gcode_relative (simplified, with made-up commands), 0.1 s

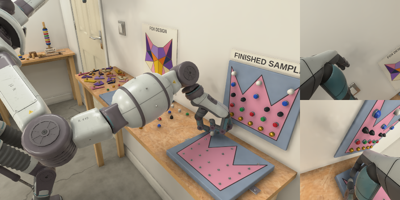R 736 -668 869, -1 0 -100, 65 -76 -1, 7, tips 24 39 133, 26 78 135, 8 55 87. L 561 94 1345, 35 4 -94, -94 1 -35, 119, tips 22 14 152, 30 -130 154, 6 -130 154. Base. Camera 249 -1147 1346, 39 80 -46, 89 -45 -3

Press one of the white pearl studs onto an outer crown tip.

T1 G91 G1 X-0.5 Y-0.8 Z3.9 A0.0 B0.0 C0.0 S0.1
